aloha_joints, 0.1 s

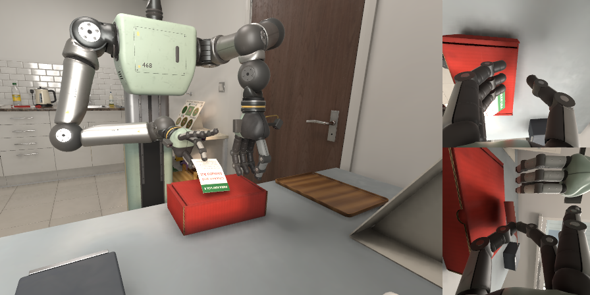R joints 12 20 -78 117 71 -33 -3, 501 -3 963, 95 16 -26, 26 5 96, 0, tips 0 -7 144, 23 85 143, 0 6 146, -23 81 144. L joints 96 12 -111 72 -71 9 -33, 623 77 955, 6 0 -100, 100 -7 6, 33, tips 0 26 145, 23 -25 146, 0 -24 146, -23 -25 146. Torso joints 800. Base. Camera 1074 -290 1146, -83 50 -22, 51 86 3
[1.681, 0.209, -1.945, 1.253, -1.237, 0.150, -0.582, 0.26, 0.000, 0.026, 0.145, 0.023, -0.025, 0.146, 0.000, -0.024, 0.146, -0.023, -0.025, 0.146, 0.217, 0.356, -1.364, 2.034, 1.246, -0.583, -0.060, 0.00, 0.000, -0.007, 0.144, 0.023, 0.085, 0.143, 0.000, 0.006, 0.146, -0.023, 0.081, 0.144, 0.800, 0.000, 0.000, 0.000]

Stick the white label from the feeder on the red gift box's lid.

[1.675, 0.160, -1.937, 1.231, -1.244, 0.151, -0.554, 0.26, 0.000, 0.027, 0.145, 0.023, -0.024, 0.146, 0.000, -0.025, 0.146, -0.023, -0.025, 0.146, 0.199, 0.356, -1.327, 2.023, 1.202, -0.576, -0.045, 0.00, 0.000, 0.000, 0.141, 0.023, 0.090, 0.140, 0.000, -0.007, 0.139, -0.023, 0.081, 0.144, 0.800, 0.000, 0.000, 0.000]
